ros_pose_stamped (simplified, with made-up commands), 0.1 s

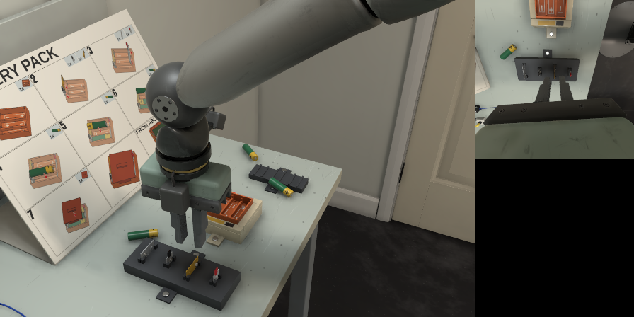R 567 133 892, 0 0 -100, -99 -11 1, 18. Camera 272 576 1387, 37 -74 -57, -90 -44 0
pose: {position: {x: 0.5667, y: 0.1331, z: 0.8919}, orientation: {x: 0.746, y: -0.665, z: -0.001, w: 0.003}}
gripper: {position: 0.0180}

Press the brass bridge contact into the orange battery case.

pose: {position: {x: 0.5667, y: 0.1353, z: 0.8759}, orientation: {x: 0.708, y: -0.707, z: 0.001, w: -0.001}}
